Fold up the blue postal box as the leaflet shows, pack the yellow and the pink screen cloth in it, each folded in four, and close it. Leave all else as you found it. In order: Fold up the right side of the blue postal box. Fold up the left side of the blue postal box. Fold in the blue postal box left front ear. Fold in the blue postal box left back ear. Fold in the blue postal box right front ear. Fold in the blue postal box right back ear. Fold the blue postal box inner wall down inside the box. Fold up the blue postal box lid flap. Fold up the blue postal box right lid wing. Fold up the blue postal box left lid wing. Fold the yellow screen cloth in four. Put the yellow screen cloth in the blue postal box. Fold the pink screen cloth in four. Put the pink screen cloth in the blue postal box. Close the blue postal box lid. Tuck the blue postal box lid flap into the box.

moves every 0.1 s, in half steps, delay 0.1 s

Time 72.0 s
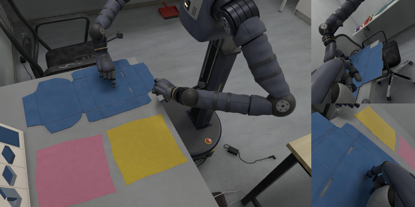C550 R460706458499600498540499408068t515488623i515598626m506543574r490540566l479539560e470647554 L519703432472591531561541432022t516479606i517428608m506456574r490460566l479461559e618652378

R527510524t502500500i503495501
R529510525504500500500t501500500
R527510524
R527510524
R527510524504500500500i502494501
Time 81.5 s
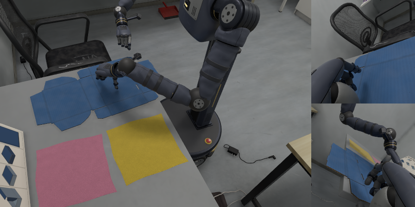C550 R478703507511586451519450416021t517522606i517573607m506543574r490540566l478539560e504634606 L456701448483598512580521444071t515512623i515395624m506456574r490460566l479461559e554677401

L502506501
L500506500
L500506500
L500506500
L500506500
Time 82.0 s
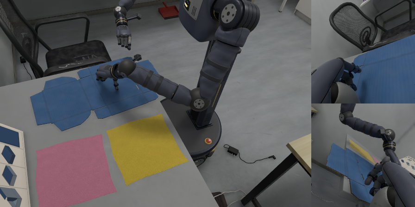C550 R478703507511586451519450416021t517522606i517573607m506543574r490540566l478539560e504634606 L456702448483598512580521443071t515512623i515395624m506456574r490460566l479461559e555677401

L500506500
L500506500
L500506500
hold
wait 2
L504506502
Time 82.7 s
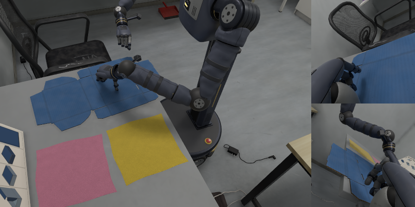C550 R478703507511586451519450416021t517522606i517573607m506543574r490540566l478539560e504634606 L456703448484598512580521443072t515513623i515395624m506456574r490460566l479461559e555677401

L507506503
L512506507t502500500
L517506511t503500500
L520506515t505500500
L523506518
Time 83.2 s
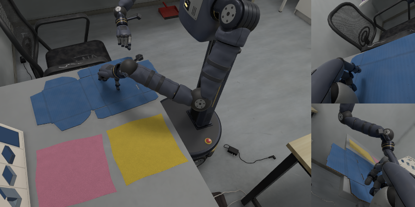C550 R478703507511586451519450416021t517522606i517573607m506543574r490540566l478539560e504634606 L459703450483598512580521443072t512512623i515395624m506456574r490460566l479461559e557678402

L523508518
L521508517t506500501
L523508518
L523506518t507499501
L524506516t508499501
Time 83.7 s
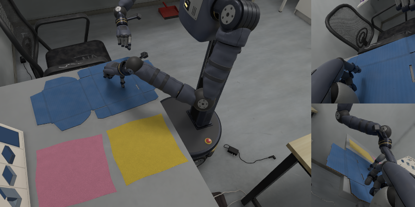C550 R478703507511586451519450416021t517522606i517573607m506543574r490540566l478539560e504634606 L464703455484598512580520443072t514513623i515395624m506456574r490460566l479461559e561679403

L524506516
L523506518
L521506517
L523506518
L523506518t504498501
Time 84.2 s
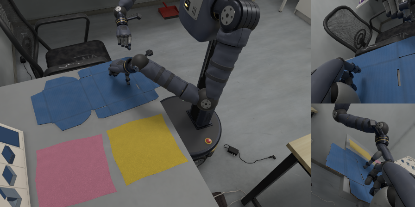C550 R478703507511586451519450416021t517522606i517573607m506543574r490540566l478539560e504634606 L470703459484598512580520443072t517513623i515395624m506456574r490460566l479461559e565681405

L521504517t503498501
L521504517
L519506516
L518506514t502499500
L515506510t502500500
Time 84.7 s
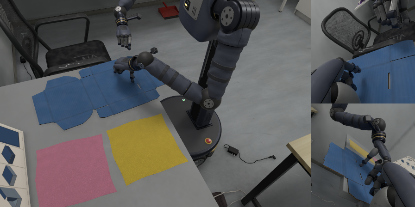C550 R478703507511586451519450416021t517522606i517573607m506543574r490540566l478539560e504634606 L475703463484598512580520443071t516511623i515395624m506456574r490460566l479461559e569682407

L510506506
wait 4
Lt504501500
Lt504501499
hold
hold
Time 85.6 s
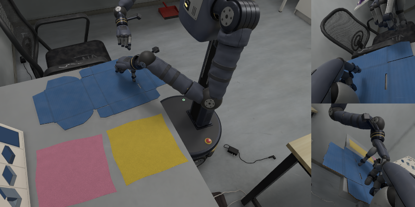C550 R478703507511586451519450416021t517522606i517573607m506543574r490540566l478539560e504634606 L476703464484598512580520443071t515512623i515395624m506456574r490460566l479461559e569682407

L502506501t505501500
Lt504500500
Lt504499500
Lt504498500
Lt504497501
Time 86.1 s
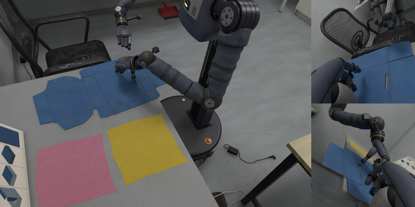C550 R478703507511586451519450416021t517522606i517573607m506543574r490540566l478539560e504634606 L476703464484598512580520443070t515511622i515395624m506456574r490460566l479461559e569682407

Lt506497501
Lt502497501
Lt503497501
Lt501497501
Lt504497501
Lt502497500
Lt504497500
Lt503497501
Lt504497501
Lt501497501
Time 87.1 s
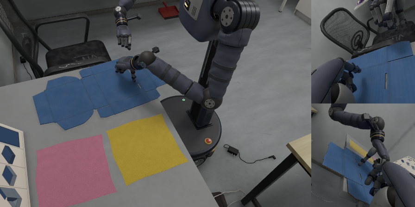C550 R478703507511586451519450416021t517522606i517573607m506543574r490540566l478539560e504634606 L476703464484598512580520443070t515511622i515395624m506456574r490460566l479461559e569682407

Lt504497501
hold
Lt504497501
R498502499 L502504501t501487503i500508501
R496504498 L503500497500502500500t501484501i500512501
R493504495500498500500 L503494493500506500500t501485500i500512501
R488506493498496499500e489510489 L502486486499508497500t500490496i500507498
R484510491 L502484479497510497500t500491489i500509488
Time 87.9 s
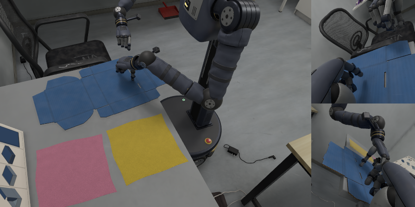C550 R477703506511586451520449416021t517522606i517573607m506543574r490540566l478539560e503636605 L476702463485598512578519441048t516496623i515409626m506456574r490460566l479461559e568681405

R485510490500498500500 L503488476497512497500t500488484i500511482
R486512488500496500500 L504492474496512494500t501490487i501509485
R486510486498496499500 L503498471496512494500t500494495i501506495
R486510486498496499500 L499502470497514497500t500496498i501506497m500500499r500500499l500500499
R486512486498496499500 L498504469497514497500i500504499m500501500r499500500l500501500
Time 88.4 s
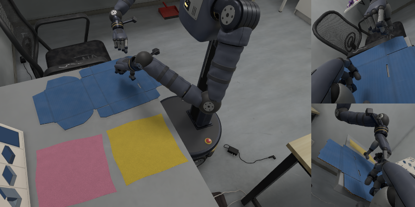C550 R473706503514585450522448417021t517522606i517573607m506543574r490540566l478539560e500642600 L477700455490599509572513432025t516481607i516425609m506456574r490460566l479461559e565677396

R486512486500496500500 L496504468495514496500t501495498i501506498m500500499r500500499l500500499
R489510485500496500500 L496504468495514496500t501489497i502510497m500500497r500500497l500500498
R489510485498496499500 L496506468497514497500t500501500i500501500m500499500r500500501l501500500
R491510485 L496508468497512497500t500504501i499495502m500500502
R492510484499498502500 L495510470495512496500m500500502r500500502l500500502
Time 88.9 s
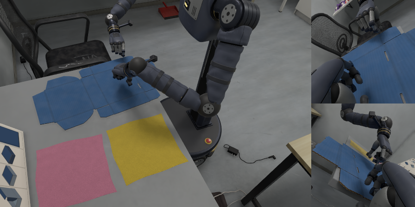C550 R469710499516585449525447419021t517522606i517573607m506543574r490540566l478539560e498647595 L476702446495600506561508421018t517477606i517430607m506456574r490460566l479461559e561673390

R492512484 L496510472494514498500
R495510481500500500500 L497512475495514496500
R495508481 L498512478497514497500
R499506480 L502514484497512497500
R502502484 L502516490496510498500
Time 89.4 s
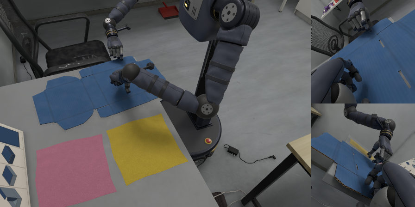C550 R468712494516585449526447419021t517522606i517573607m506543574r490540566l478539560e496651590 L476705439498600503552504414021t517478606i517428608m506456574r490460566l478461560e558670387

R503500486 L502516494496510498500
R502500490 L502516496496506498500
R500500494 L501512498498504499500
hold
hold
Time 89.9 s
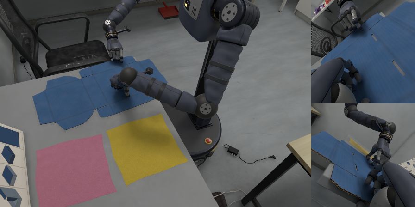C550 R468712491516585449526447419021t517522606i517573607m506543574r490540566l478539560e496652589 L476709438500600501546501411021t517478606i517428608m506456574r490460566l478461560e557669387

hold
L500502500
L500506500
Rt499499500 L500510500
L500510500
L503510499
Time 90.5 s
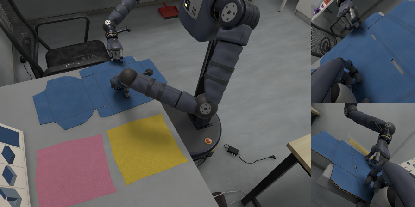C550 R468712491516585449526447419022t516521606i517573607m506543574r490540566l478539560e496652589 L476710438499600501546501411021t517478606i517428607m506456574r490460566l478461560e558670387

L503512499
Rt501501500
hold
Lt500500501
hold
Lt500501502i500499502
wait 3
R501498498
R501496498 Li499499502
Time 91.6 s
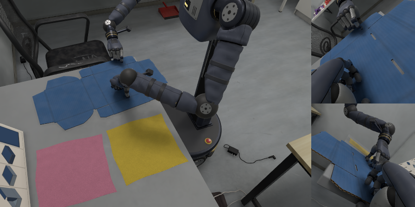C550 R468712491516585449526447419022t517521606i517573607m506543574r490540566l478539560e496651589 L476710438499600501546501411021t517478606i517428607m506456574r490460566l478461560e558670387

R501492498
R499490497 Li499498502
R499488497
R499486497e493488506
R499486497t499501500
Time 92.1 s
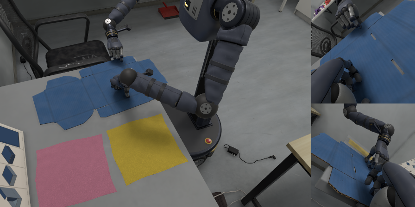C550 R468710491516585449525447419022t517521607i517573607m506543574r490540566l478539560e495650590 L476710438499600501546501411021t517479606i517428607m506456574r490460566l478461560e558670387

R500486496502500501500 L503510499
R500486494 Li499497502
R501484492504500502500
R502484490t499503498 Lt499501501
R500486489504500500500t500503498
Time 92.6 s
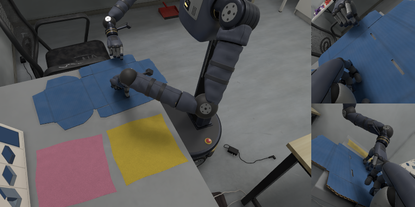C550 R468706490515586451526449418023t516520607i517573607m506543574r490540566l478539560e494647591 L476710438499600501546501411021t517479607i517428607m506456574r490460566l478461560e558670387

R500488489504500500500
R500488489504500502500t500503499 Li499496503
R502488490504500502500
R501488492504500502500t500504499 L503512497i499495504
R501490492504500502500 Lt500500499
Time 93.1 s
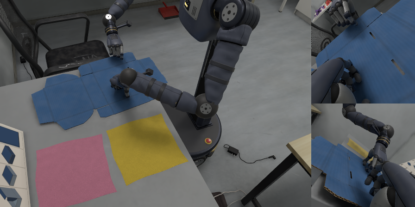C550 R469703488515588454526452417023t517520607i517573607m506543574r490540566l478539560e492646591 L476709438499600501546502411022t516479607i517429606m506456574r490460566l478461560e558670387

Lt500500499
L503512497i499494504
Rt500505498
L503512499i498494504
L503510499i498494504
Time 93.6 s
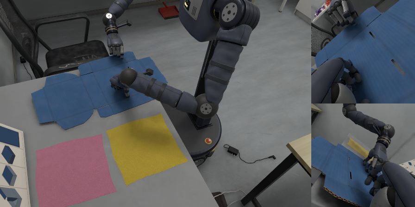C550 R469703488514588455526453416022t517521606i517573607m506543574r490540566l478539560e492645591 L476709438499600502546502411022t516479606i517428607m506456574r490460566l478461560e558670387

Li498493505
L503514499
Rt500504499 L503518499
L503520499
Li498492504
Rt500504499
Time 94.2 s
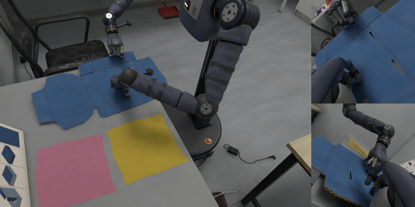C550 R469703488514588455526453416022t517521606i517573607m506543574r490540566l478539560e492645591 L476709438498600502546502411022t516479606i517429607m506456574r490460566l478461560e558670387

L503520499
Li498492505
Li498491505
L503520499
hold
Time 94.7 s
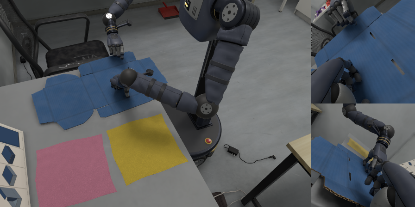C550 R469703488514588455526453416022t517521606i517573607m506543574r490540566l478539560e492646591 L476709438498600502546502411022t516479606i517428607m506456574r490460566l478461560e558670387

hold
L503520499i498490506
hold
Lt501499500
Rt500505499
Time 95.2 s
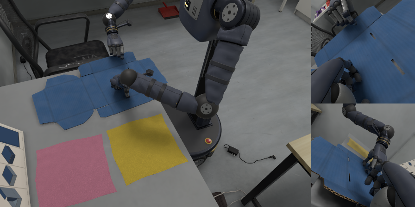C550 R469703487514588455526453416022t517521607i517573607m506543574r490540566l478539560e492646591 L476710438498600502546503411022t516479606i517428607m506456574r490460566l478461560e558670387

Li498489506
hold
L503520499
Rt500504498
hold
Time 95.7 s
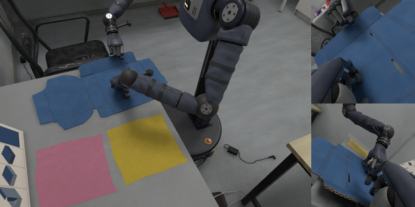C550 R469702487514588455526453416021t517522607i517573607m506543574r490540566l478539560e492646591 L476710438498600502546503411021t517478606i517428607m506456574r490460566l478461560e558670387

Lt500501500i498488506
R497496497t500503498
R497494497502500501500
R500492496504500500500 Li497488506
R500492494506500500500 L503520499
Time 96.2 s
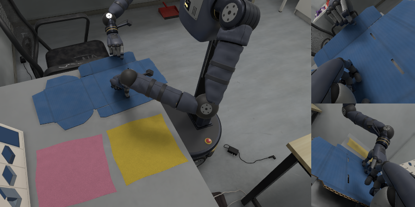C550 R469702487514589456526453416022t517521607i517573607m506543574r490540566l478539560e491645591 L476710438498600502546503411022t517479606i517428607m506456574r490460566l478461560e558670387

R502490490506500502500
R501488487507500503500
R501490487507500503500
R501490487508500501500
R502490486506500500500
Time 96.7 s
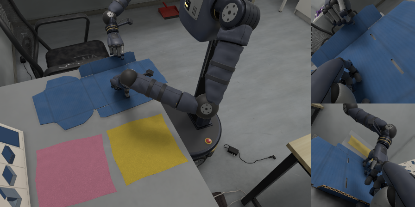C550 R470699484512591461527459413022t517521607i517573607m506543574r490540566l478539560e489643590 L476710438498600502546503411022t517479606i516427608m506456574r490460566l478461560e558670387

R502492484506500502500 L503520499
R504494484507500503500t499503498
R504494484508500501500
R502494484508500501500 Lt500500501
R503496482506500502500
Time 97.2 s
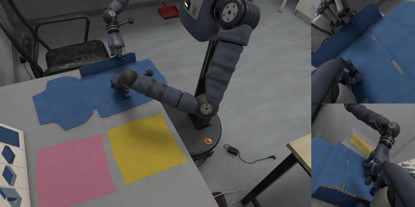C550 R471697481510594467528465411021t516522606i517573607m506543574r490540566l478539560e485642588 L476710438498600502546503411022t517479606i516427608m506456574r490460566l478461560e558670387

R505498483506500502500e484492487 Li498489505
R503500482508500501500 L502522501
R503500482508500501500
R505502483506500500500 Li498489504
R505502483506500502500t500502500
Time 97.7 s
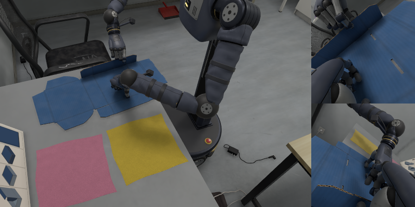C550 R472697476509596472529471409021t516522605i517573607m506543574r490540566l478539560e481641584 L476710438498600502546503411022t517479606i516427608m506456574r490460566l478461560e558670387

R505504483507500503500
R504506484506500500500 Li498490504
R503506488506500500500t500501500 Lt499500500
R504506491
R501506492504500502500
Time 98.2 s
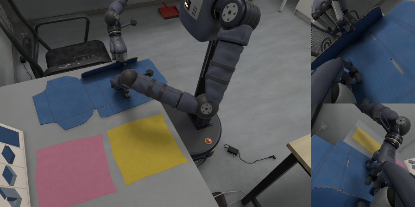C550 R474697473507597477529476407021t516522606i517573607m506543574r490540566l478539560e479641581 L476710438498600502546502411022t517479606i516427608m506456574r490460566l478461560e558670387

Rt501501500
R499504497 Lt499500501
R500504500501500498500
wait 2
R497504501 L502520501497500497500
R496504505502498501500 Li498491504
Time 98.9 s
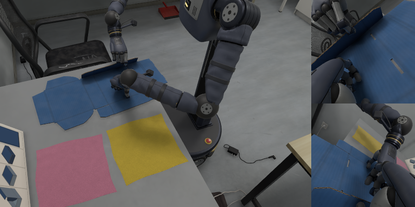C550 R474697473507597478529477407022t516521606i517573607m506543574r490540566l478539560e478641580 L476710438498600502546502411022t516478606i516427608m506456574r490460566l478461560e558670387

R492504510506496502500t501501500
R490502515508496501500
R487502516510496502500
R485502516509494504500 Lt500501501
R481502514509492504500
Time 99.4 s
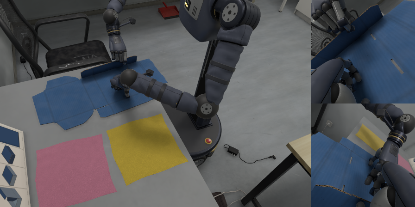C550 R472697476505599485533484407022t517521606i517573607m506543574r490540566l478539560e477639580 L476710438498600501546502411022t516478606i516427608m506456574r490460566l478461560e558670387

R480502513510492502500
R481502510510492502500 Li498492504
R482502508509492504500 Li498492505
R480502503509492504500
R479504498509492504500
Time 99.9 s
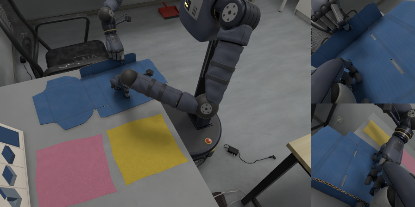C550 R467698480503600494541493409021t517522606i517573607m506543574r490540566l478539560e475637577 L476710438498600501546502411022t517479606i516427608m506456574r490460566l478461560e558670387

R478504491507492503500
R475504488506494502500 L503522499
R479504487504496502500 Li498492504
R482502491
R490502494502498501500
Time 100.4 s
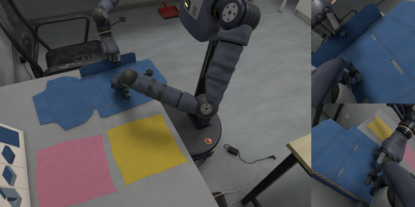C550 R462698478501600499546499411021t517522606i517573607m506543574r490540566l478539560e472638572 L476710438498600502546502411022t517479606i517427608m506456574r490460566l478461560e558670387

Rt499500500
hold
hold
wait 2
R494502498
R494504498
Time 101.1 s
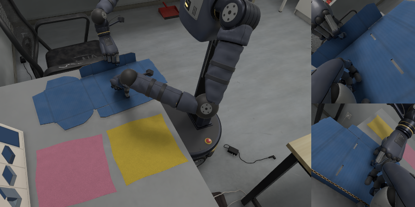C550 R461698478500600500546500411022t517521607i517573607m506543574r490540566l478539560e471638571 L476710438498600501546502411022t517479606i516427608m506456574r490460566l478461560e558670387

hold
hold
R502502501
R506504502498500499500
R511506505496498498500
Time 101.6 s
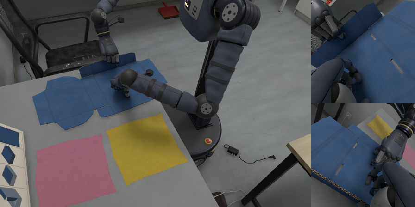C550 R462699478500600499546499411022t516521607i517573607m506543574r490540566l478539560e472638571 L476710438498600502546502411022t517479606i516427608m506456574r490460566l478461560e558670387

R517504507495498496500
R519504508495498496500
R520504508495496496500t501500499e507498516
R520502504493496497500e506498513
R519500501493496497500
